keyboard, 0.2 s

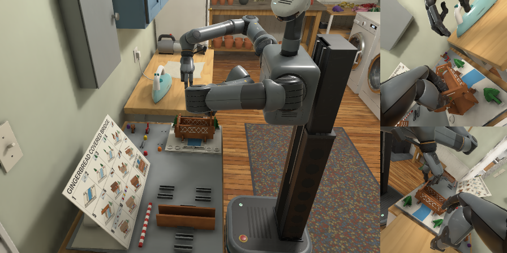R -8 630 1316, 0 100 0, -9 0 -100, 75, tips 17 1 124, 28 92 125, 6 93 125, -13 40 67. L 94 696 1134, -7 98 -16, 99 5 -11, 2, tips 16 -37 123, 24 -56 125, 6 -56 125, -14 -43 56. Base. Camera 1638, 0 56 83, 100 1 0

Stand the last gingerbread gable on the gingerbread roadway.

L> f4 x2
